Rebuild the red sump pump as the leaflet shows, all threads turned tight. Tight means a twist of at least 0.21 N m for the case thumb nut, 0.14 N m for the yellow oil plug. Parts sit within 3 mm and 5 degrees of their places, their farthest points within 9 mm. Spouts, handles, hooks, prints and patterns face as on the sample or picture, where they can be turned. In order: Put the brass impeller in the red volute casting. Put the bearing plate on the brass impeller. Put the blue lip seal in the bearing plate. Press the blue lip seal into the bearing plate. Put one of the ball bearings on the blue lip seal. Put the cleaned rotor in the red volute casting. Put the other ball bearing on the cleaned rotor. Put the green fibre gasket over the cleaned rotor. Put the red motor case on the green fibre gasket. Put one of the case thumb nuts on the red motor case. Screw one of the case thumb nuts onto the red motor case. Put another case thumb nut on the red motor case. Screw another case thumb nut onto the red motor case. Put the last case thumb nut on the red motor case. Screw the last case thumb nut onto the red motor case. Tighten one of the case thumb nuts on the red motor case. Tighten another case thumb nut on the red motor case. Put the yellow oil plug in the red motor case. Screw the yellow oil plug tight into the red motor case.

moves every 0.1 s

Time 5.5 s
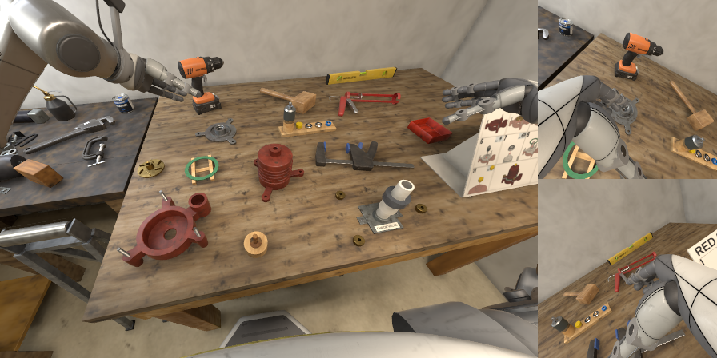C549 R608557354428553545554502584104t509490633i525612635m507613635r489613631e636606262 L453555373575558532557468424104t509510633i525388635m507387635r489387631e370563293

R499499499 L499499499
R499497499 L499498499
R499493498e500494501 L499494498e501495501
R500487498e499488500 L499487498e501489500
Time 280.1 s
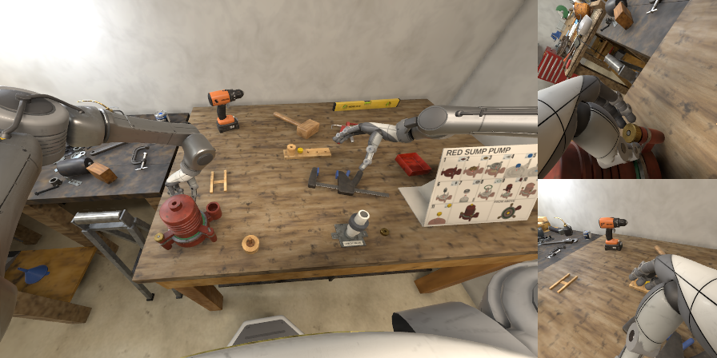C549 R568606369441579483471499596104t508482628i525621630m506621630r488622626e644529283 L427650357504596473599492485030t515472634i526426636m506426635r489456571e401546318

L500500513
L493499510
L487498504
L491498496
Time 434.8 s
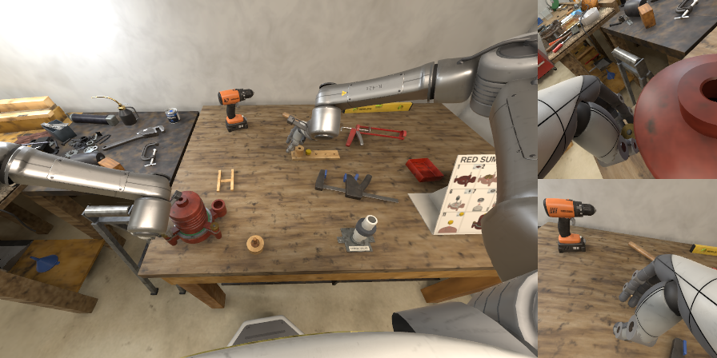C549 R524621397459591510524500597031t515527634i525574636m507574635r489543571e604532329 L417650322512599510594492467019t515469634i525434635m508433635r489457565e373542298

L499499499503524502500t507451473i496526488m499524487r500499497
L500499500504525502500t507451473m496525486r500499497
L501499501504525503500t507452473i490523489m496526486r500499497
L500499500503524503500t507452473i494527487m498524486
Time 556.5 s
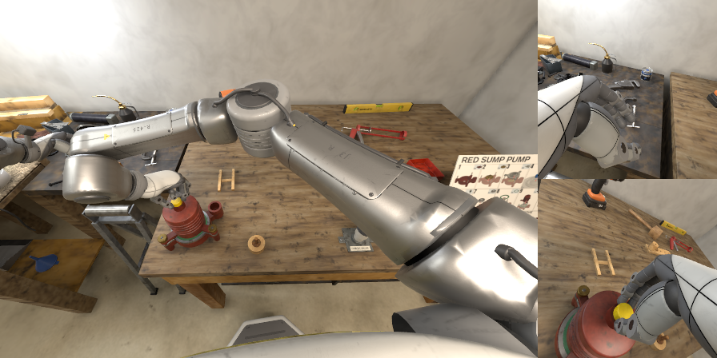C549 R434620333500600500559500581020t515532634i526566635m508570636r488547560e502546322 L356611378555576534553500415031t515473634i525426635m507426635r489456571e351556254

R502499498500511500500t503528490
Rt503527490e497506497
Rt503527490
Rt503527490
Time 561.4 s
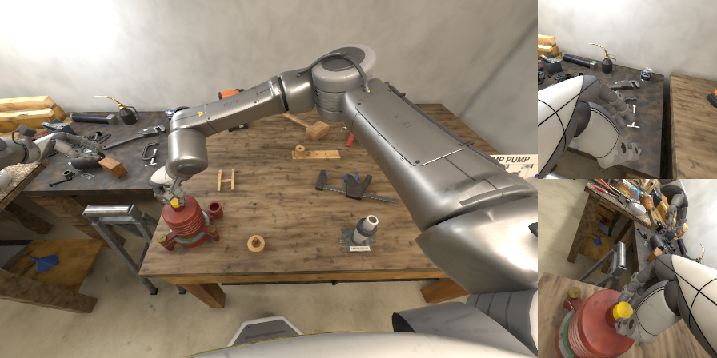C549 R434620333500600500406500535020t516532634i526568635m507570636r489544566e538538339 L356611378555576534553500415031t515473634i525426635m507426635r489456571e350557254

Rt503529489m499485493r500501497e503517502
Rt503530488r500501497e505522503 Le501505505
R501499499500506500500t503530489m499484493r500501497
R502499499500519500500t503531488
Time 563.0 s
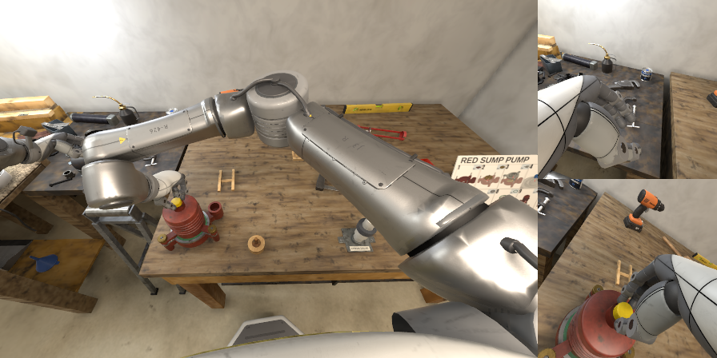C549 R434620333499600500530501595020t516532634i526567635m507570635r489547560e509544328 L356611378555576534553500415031t515473634i525426635m507426635r489456571e350557254

R502499499500532499500t503531488e475507483
R501498499500532499500t503531488
R502499499500526500500t503530488
R502499498500513500500t503530489e492510493
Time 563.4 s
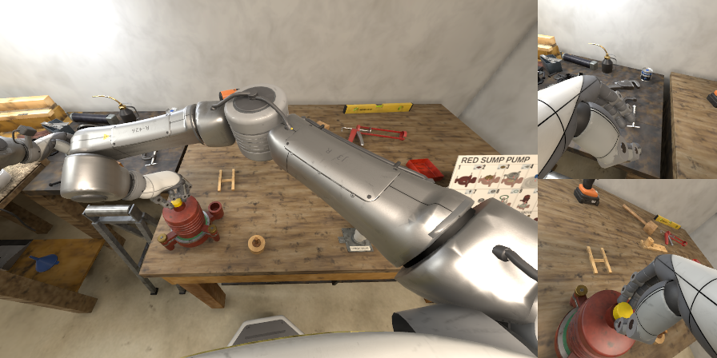C549 R434620333500600500564500577020t516532634i526567635m507570635r489547560e501547322 L356611378555576534553500415031t515473634i525426635m507426635r489456571e351557254

Rt503530488
Rt503530488
Rt503530488
Rt501517495i498493498m499491496
Rt500502500i500499500m500499500
Rt500499500i500501500m500501500
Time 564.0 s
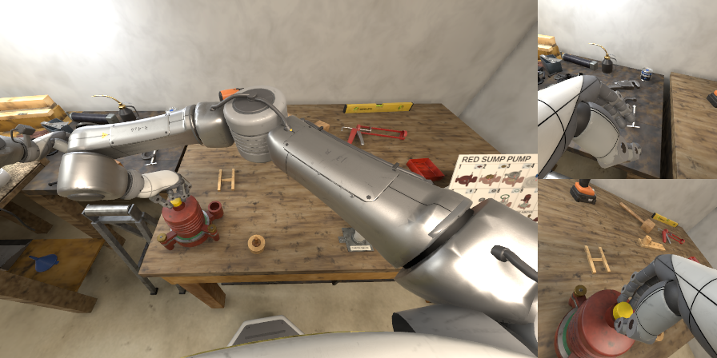C549 R434619333500600500566500575020t516532634i526567635m507570635r489547560e500548321 L356610378555576534553500415031t515473634i525426635m507426635r489456571e350556254

Rt500499500
R502499499i500501500m500502500
Rt500500499i500501500m500502500
Rt499496500i500504500m500505500
Rm500503500
Rt499497500
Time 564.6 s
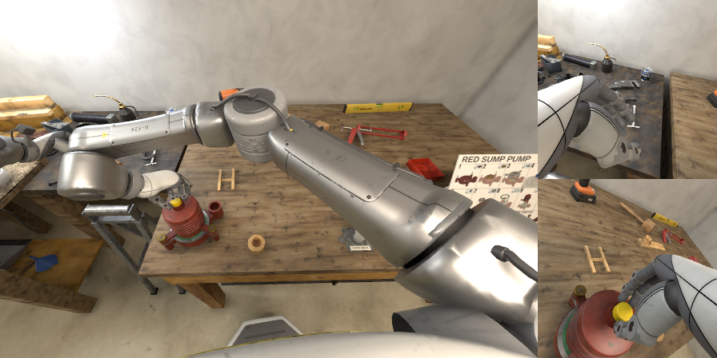C549 R434619333500600500566500575028t515528634i527571635m507574635r489547560e500548321 L356610378555576534553500415031t515473634i525426635m507426635r489456571e350556254

Ri499502500r500498505
Rr500497507
Rt500501500r500497507
Rr500499506
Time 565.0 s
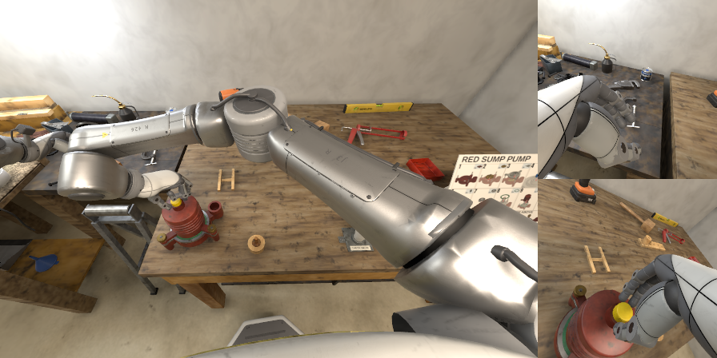C549 R434619333500600500566500575032t515526634i526574635m507575635r489544567e500548321 L356610378555576534553500415031t515473634i525426635m507426635r489456571e350556254

Rr500499504
Rr500500503
R501499499500491501500e502491502
R501499499500472501500r500500501
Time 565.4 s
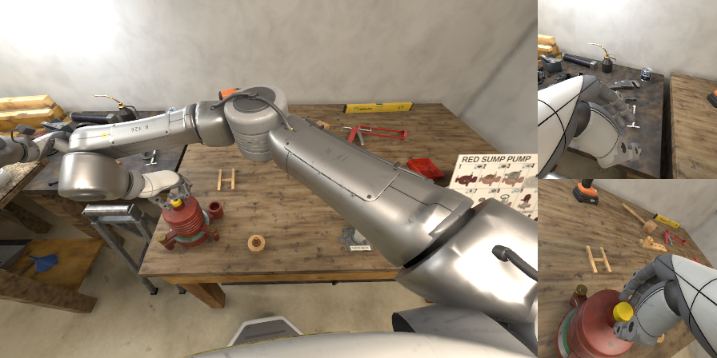C549 R434620333500600500565500576031t515527634i526574635m507575635r489544571e501546322 L356611378555576534553500415031t515473634i525426635m507426635r489456571e350556254

R502499499500458500500
R503499499500453500500
R502498499500452500500
R501498500500452500500e537495520
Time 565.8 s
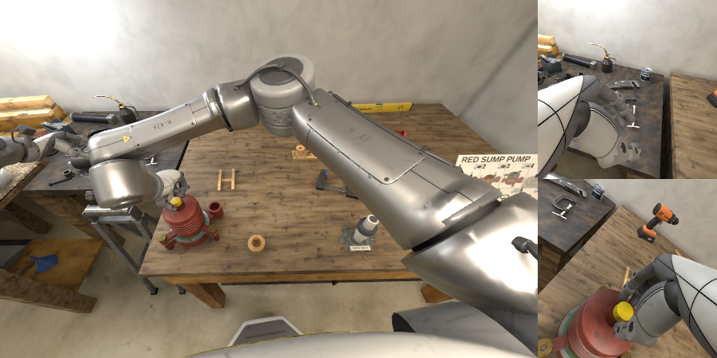C549 R434620333501600500499500600031t515527634i526574635m507575635r489543571e513538330 L356611378555576534553500415031t515473634i525426635m507426635r489456571e350557254

R501499500499452501500
R501499499499452501500
R502499499499452501500
R501498499499452501500
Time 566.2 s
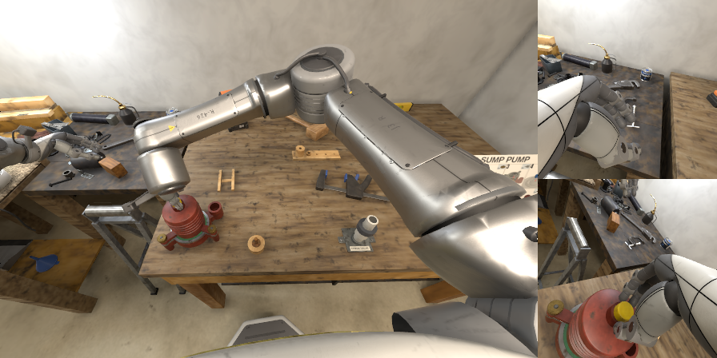C549 R434621333501600500432501573031t515527634i526574635m507575635r489543571e530538337 L356611378555576534553500415031t515473634i525426635m507426635r489456571e350557254

R501498500500462501500
R501498501500481501500
R500499500499495501500
hold
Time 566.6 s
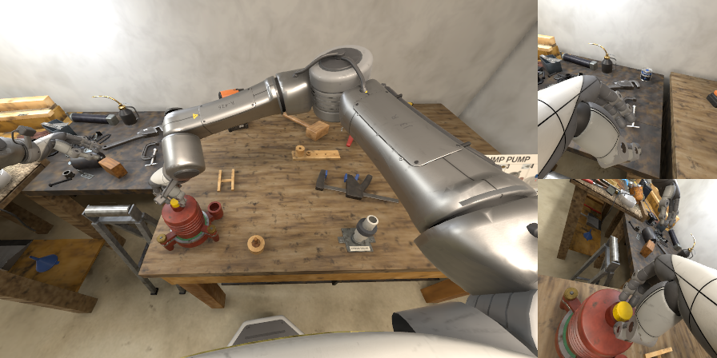C549 R434620333501600501411501545031t515527634i526574635m507575635r489543571e536539338 L356611378555576534553500415031t515473634i525426635m507426635r489456571e350557253

hold
Rt500503500i500497500m500497500
Rt501505500i500496500m500495500
Ri500495500m500495500
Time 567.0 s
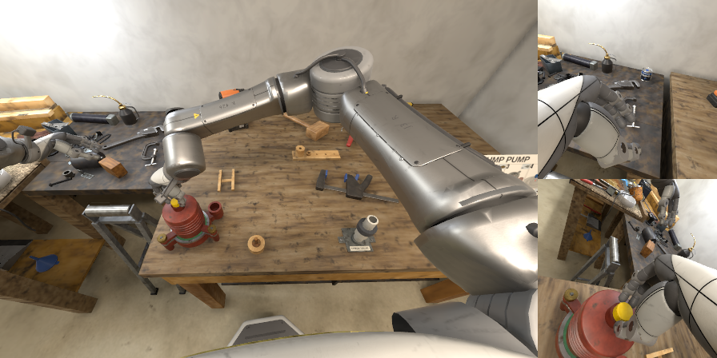C549 R434620333501600500411501545026t515529634i526572635m507572635r489543571e537539339 L356611378555576534553500415031t515473634i525426635m507426635r489456571e350557253

Rt501504500i500495500m500495500
Rt500499500i500495500m500498500
Rt500504499i499498500m500498499
Rt502517495i499494498m500493497r500500498
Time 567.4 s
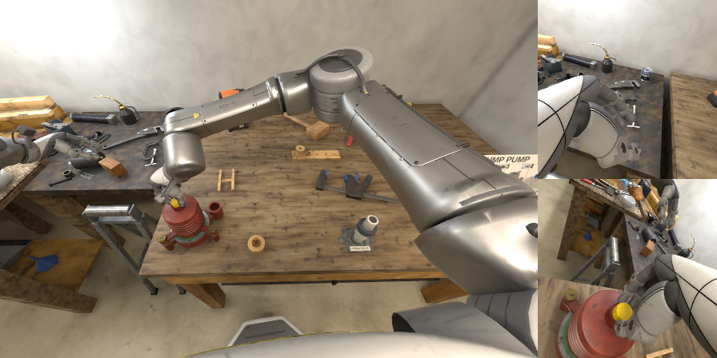C549 R434620333501600500411501545023t515530634i526568636m507570635r489543571e537539339 L356611378555576534553500415031t515473634i525426635m507426635r489456571e350557253

Rt503529490i498489496m499488495r500500497
Rt504532488i498487495m499485494r500500497
Rt503531488i498486495m499484493r500500497
R502499499500506500500t503531488r500500497
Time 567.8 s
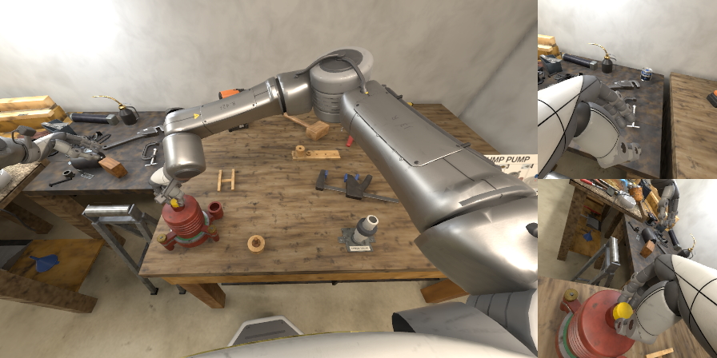C549 R434620333500600500411500546020t516532634i526567635m507570636r489544567e537539339 L356611378555576534553500415031t515473634i525426635m507426635r489456571e350557254

R502499499500517500500t503531488r500500497
R501499498500526500500t503531488m499483492r500500497
R500499498500530500500t503530488m500484493r500501497
R501499498500530499500t503530488r500501497
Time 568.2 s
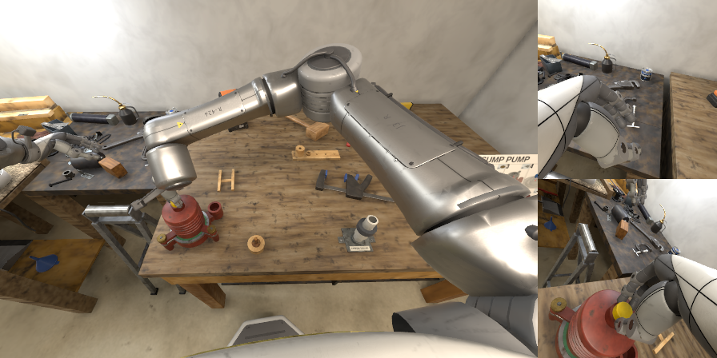C549 R434620333500600499435500576019t516532634i527567635m507569635r489544564e531538337 L356611378555576534553500415031t515473634i525426635m507426635r489456571e350557253

R501499498500530499500t503530488m500485493r500501497
R501499498500530499500t503530488r500501498
R501499498500530500500t503530488
R501499498500530500500t503530488r500502499
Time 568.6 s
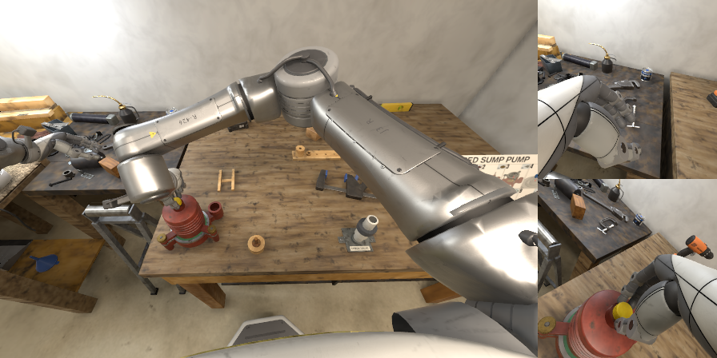C549 R434620333499600499474500597020t516532634i527567635m508570636r489545561e521538333 L356611378555576534553500415031t515473634i525426635m507426635r489456571e350557254

R501499498500530499500t503530488m498483492
R501499498500530499500t503530488m498482492
R500499499500530499500t503530488m499484493
R500499499500531499500t503530488
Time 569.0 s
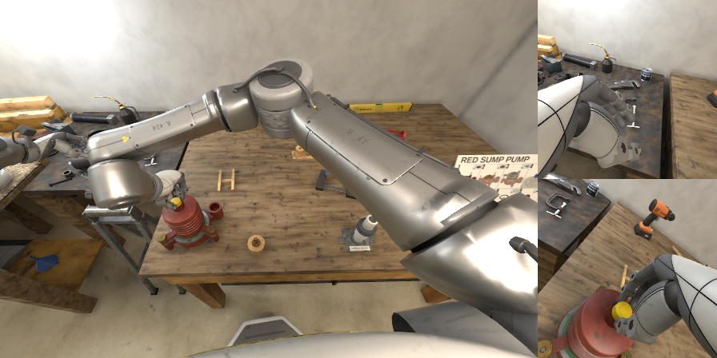C549 R434620333500600500518500598019t516532634i527567635m507569635r489547560e511540329 L356611378555576534553500415031t515473634i525426635m507426635r489456571e350557254

R500499499500531500500t503530488
R501499499500525500500t503530488
R501499499500513500500t503530488
Rt503530488
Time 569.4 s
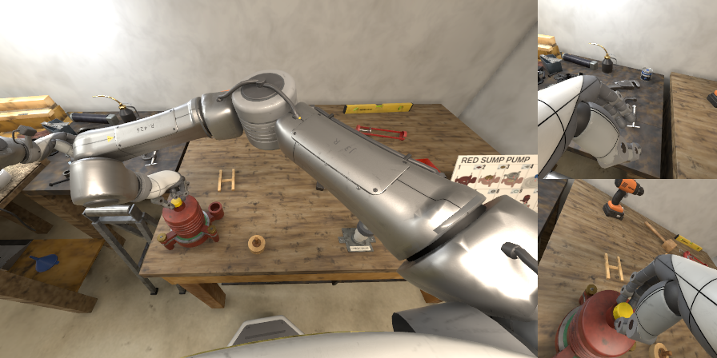C549 R434620333500600500545500590019t516533634i527566635m507570636r489547560e504543324 L356611378555576534553500415031t515473634i525426635m507426635r489456571e351557254

Rt503530488
Rt503530488
Rt502517495i498493498m499490496
Rt500502500i500499500m500499500
Rt500499500i500501500m500501500
hold
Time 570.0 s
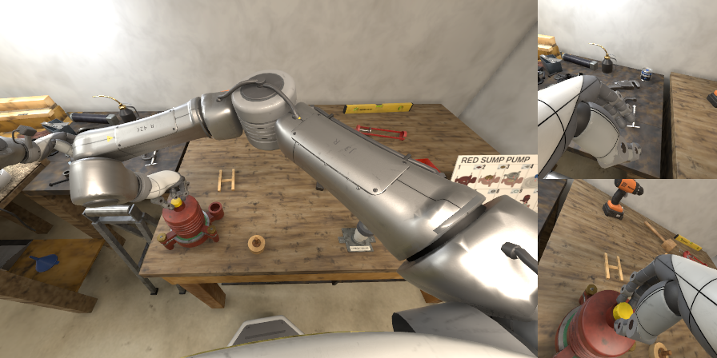C549 R434620333500600500545500589022t515531634i527568635m507570636r489547560e504543324 L356611378555576534553500415031t515473634i525426635m507426635r489456571e351557254

Rt500500499i500501500m500502500
R502500499t500500499i500501500m500502500
Rt499496500i500505500m500505500
Ri499507500m500503500r500498505
Ri499505500m500502499
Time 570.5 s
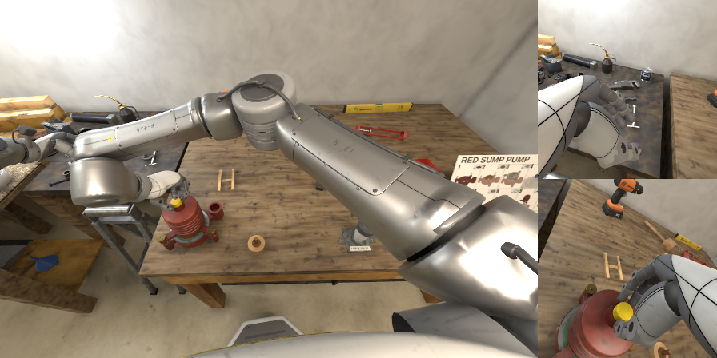C549 R434620333500600500545500589030t515527634i527572635m507575636r489546561e504544324 L356611378555576534553500415031t515473634i525426635m507426635r489456571e350557254

Rt500499500i499502500r500499506
Ri499500500m500499499r500499506
Rt500501500r500499505
Rr500499504
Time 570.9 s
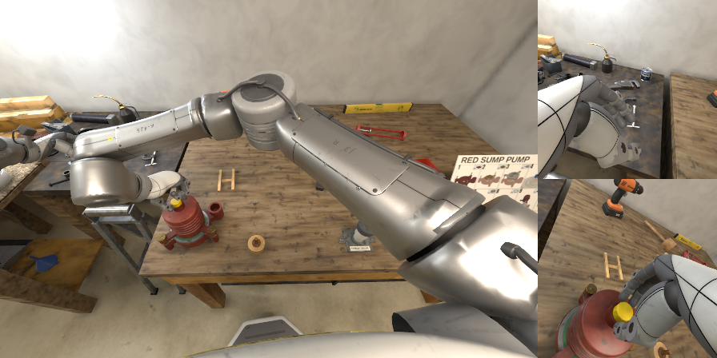C549 R434620333500600500545500589031t515527634i526574635m507574635r489544569e504544324 L356611378555576534553500415031t515473634i525426635m507426635r489456571e350557254

hold
hold
R501499499500478500500e514498509
R501499500500456500500
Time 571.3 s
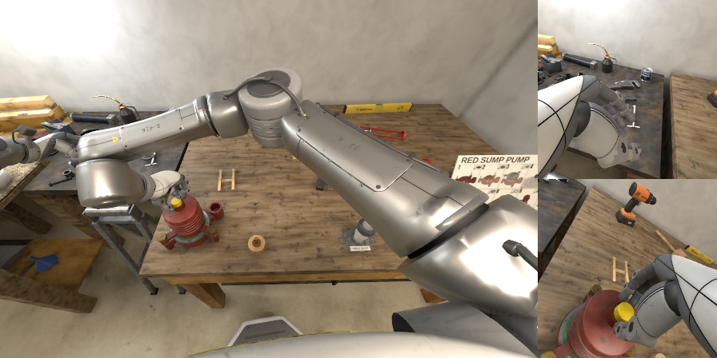C549 R434621333500600500524500597030t515527634i526574635m507574635r489544571e507543326 L356611378555576534553500415031t515473634i525426635m507426635r489456571e351557254

R503498499500448500500
R503498499500450501500
R502498498500469501500
R501499498500489500500
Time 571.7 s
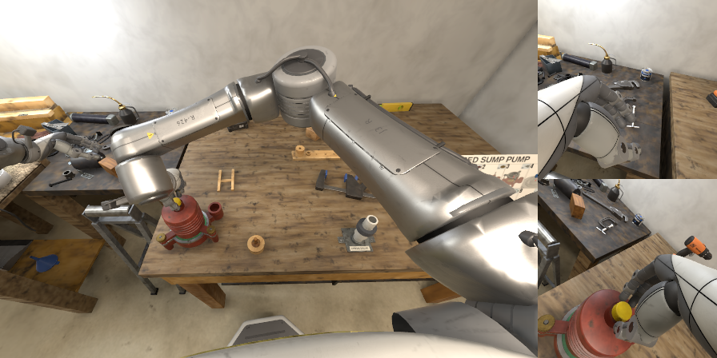C549 R434620333500600500468500595030t515527634i526574635m507574635r489544571e519538333 L356611378554577534553500415031t515473634i525426635m507426635r489456571e350557253

hold
hold
hold
hold
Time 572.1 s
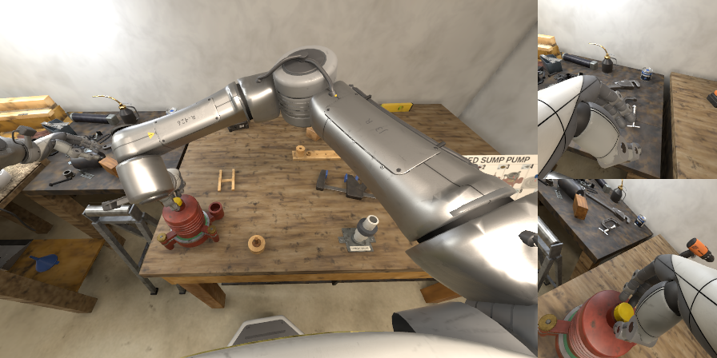C549 R434620333501600500467500594030t515527634i526574635m507574635r489544571e521538333 L356611378555576534553500415031t515473634i525426635m507426635r489456571e351557254

R503499500
R503499500
hold
hold
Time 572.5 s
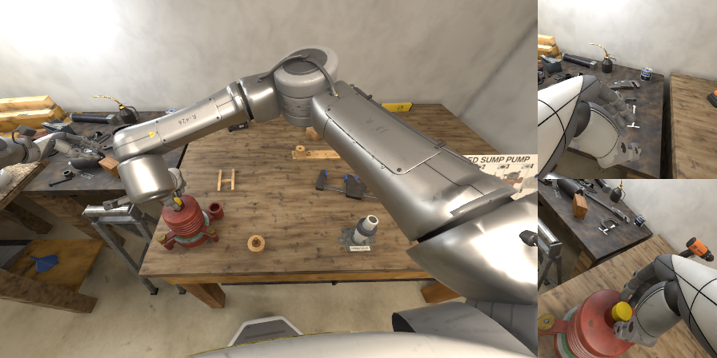C549 R434620333500600500467500594030t515527634i526574635m507574635r489544571e521538333 L356611378555576534553500415031t515473634i525426635m507426635r489456571e350557254

hold
hold
Rt500503500i500497500m500497500
Rt501504500i500495500m500495500
hold
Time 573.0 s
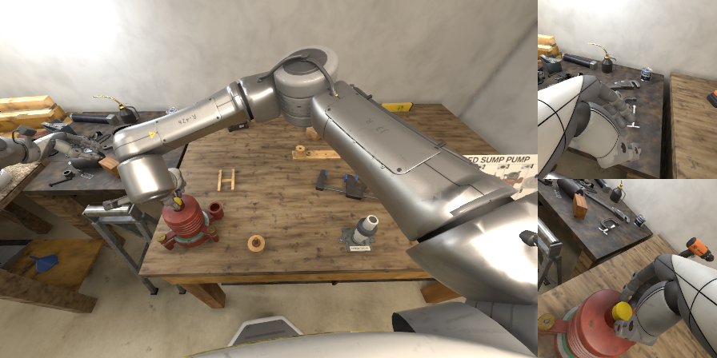C549 R434620333500600500467500594026t515529634i526572635m507572635r489544571e521538333 L356611378555576534553500415031t515473634i525426635m507426635r489456571e350557254

Rt501504500i500495500m500495500
Rt500499500i500495500m500495500
Rt500499500i500499500m500499500
Rt501513496i499495498m500494497r500500499
Rt503528491i498489496m499489495r500500497
Rt504537485i497484494m499483492
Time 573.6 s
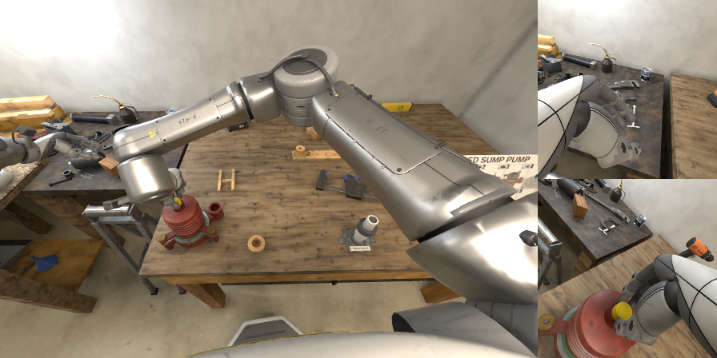C549 R434620333500600500467500594020t515532634i526568635m507569636r489544569e521538333 L356611378555576534553500415031t515473634i525426635m507426635r489456571e350557253

Rt504535485r500500497
Rt504535485i497483494m499481491r500500497
Rt504534486r500500497
Rt504534486r500500497
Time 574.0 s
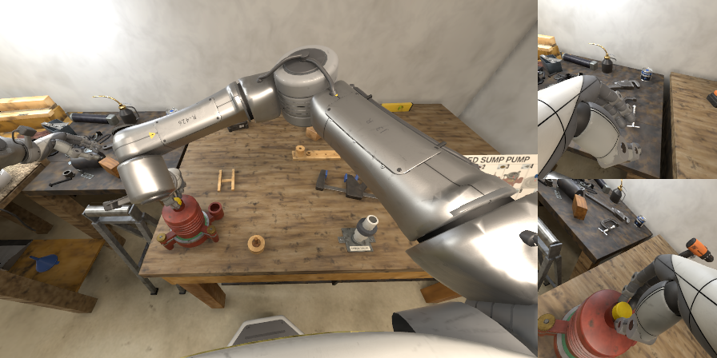C549 R434620333500600500467500594020t516532634i525568635m507570636r489544566e521538333 L356611378555576534553500415031t515473634i525426635m507426635r489456571e350557254

Rt504534486r500501497
R501499499499506500500t504535485r500501497
R501499498499517500500t504535485r500501497
R501499498500524500500t504535485
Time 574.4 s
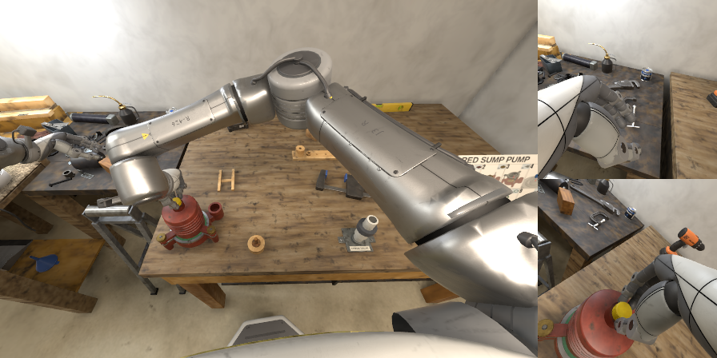C549 R434620333500600500478501597020t516532634i526567635m507569636r489545562e518538332 L356611378555576534553500415031t515473634i525426635m507426635r489456571e350557254

R500499498500527500500t503535485r500501498
R499499498500527500500t503535485m499484492
R498499498500527500500t503535485r499501499
R497499498500528500500t503535485i497482493m500492496e480514487
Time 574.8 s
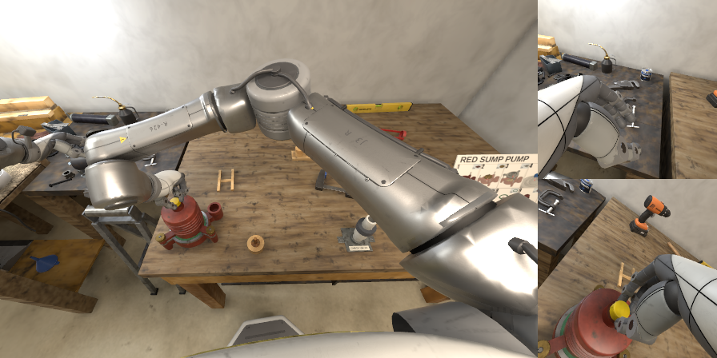C549 R434620333500600500522500598014t516533634i526568635m506560632r489546560e509541328 L355611378554577534553500415031t515473634i525426635m507426635r489456571e349557254

R497499499500528500500t503534485i497481493m500494497
R497499500500521501500t504533485i497482493m500493496
R496499501500511501500t504533486m500493497
Rt504532486i496481493m500495498
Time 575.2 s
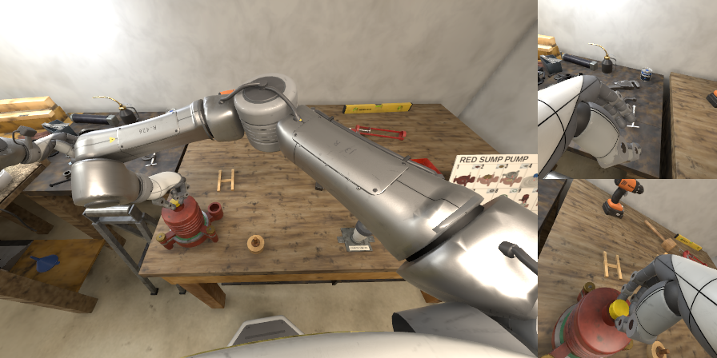C549 R434620333500600499544501590012t516535633i527569636m506558631r488546560e504545325 L355611378555576534553500415031t515473634i525426635m507426635r489456571e350558255

Rt503532486m500495498
Rt503532486
Rt501517494i497490497m500497499
Rt500501500i499500500m500501500
Rt500499500i500501500
hold
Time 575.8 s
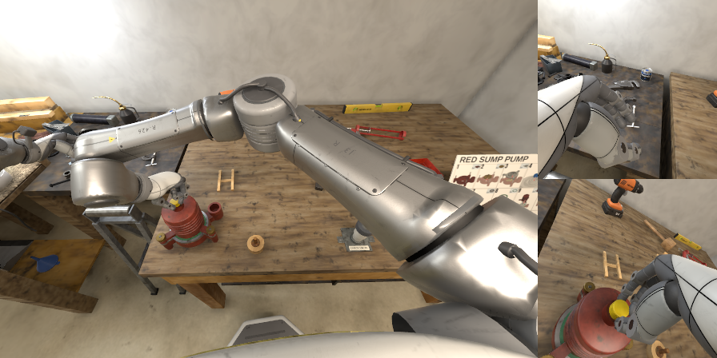C549 R434620333500600499545501589015t516533634i527571636m506558631r488546560e503545325 L355611378555576534553500415031t515473634i525426635m507426635r489456571e349558255

R497499502t500500499i500501500m501502501
Rm501503501
Rt499496499i500505499m501508501r500500501
Rt499494500i499505499m501515503r500498505
Rt499494501i499503500m501519505r501499506
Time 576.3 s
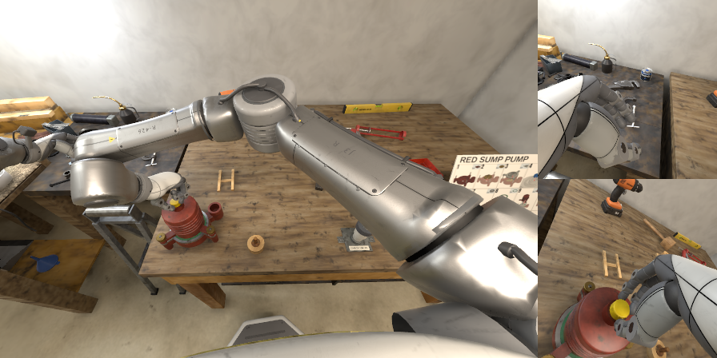C549 R434621333500600499545501589020t515531633i527574635m506560630r488546561e503545325 L355611378555576534553500415031t515473634i525426635m507426635r489456571e350558255

Rt499498501i499500500m502519505r501499506
Ri499498501m500507503r501499506
Ri499498500m500499500
Rm499495500r500499503
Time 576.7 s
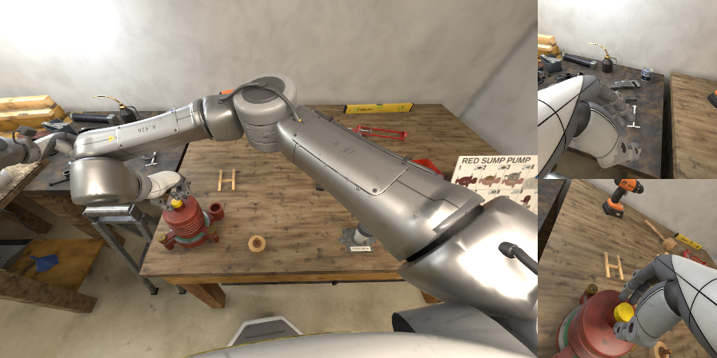C549 R434620333500600499545501589033t515527634i526575636m507578636r490544570e505545324 L356612378555576534553500415031t515473634i525426635m507426635r489456571e351557253

Rr500500502
hold
hold
hold
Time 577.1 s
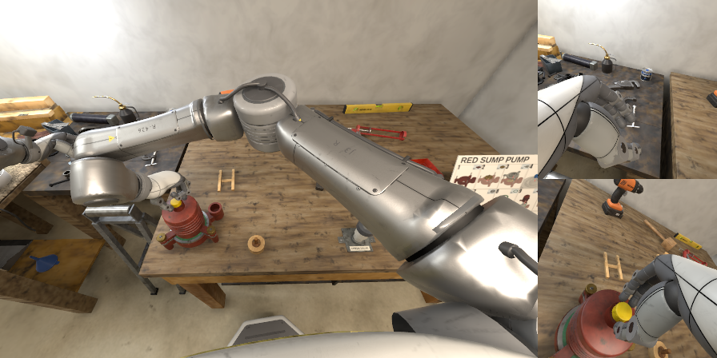C549 R434620333500600499545501589031t515527634i525574635m507574635r490544571e504545324 L356611378555576534553500415031t515473634i525426635m507426635r489456571e350557254

R500500499
R500500499
hold
hold
